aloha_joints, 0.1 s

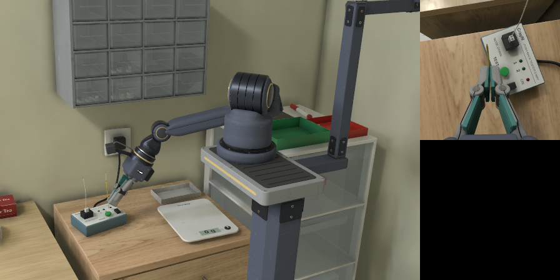R joints 48 107 66 115 71 -43 166, 457 185 97, 8 57 -82, 99 -12 1, 0. Camera -846 653 780, 81 -47 -34, -49 -87 5
[0.845, 1.876, 1.157, 1.999, 1.248, -0.747, 2.889, 0.00]

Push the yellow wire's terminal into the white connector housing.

[0.849, 1.893, 1.160, 1.991, 1.238, -0.733, 2.907, 0.00]
